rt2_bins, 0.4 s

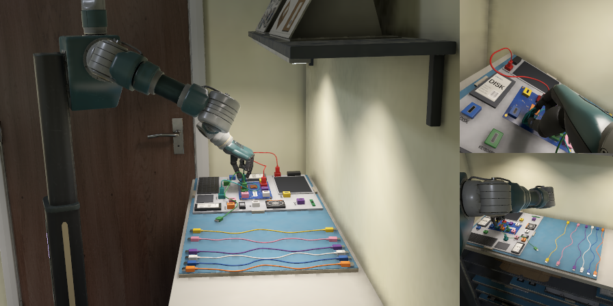R 520 -26 70, 8 13 -99, 94 -35 3, 3, tips 16 35 124, 16 60 126, 7 45 63, -10 43 56, -22 42 51. Camera -209 -1780 593, 35 91 -23, 93 -37 -3

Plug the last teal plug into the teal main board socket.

0 128 126 128 121 131 129 255 128 128 128 128 128 128 128 128 128 128 128 128 128 128 128
